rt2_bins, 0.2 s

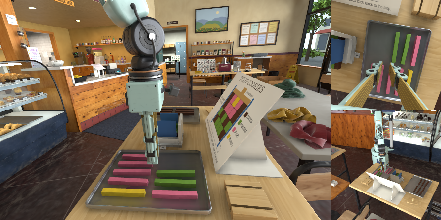R 626 67 65, 0 2 -100, -49 -87 -2, 25. Base. Camera 489 -356 367, 38 86 -33, 90 -42 -5

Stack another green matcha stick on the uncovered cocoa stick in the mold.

0 126 111 124 128 129 129 218 128 128 128
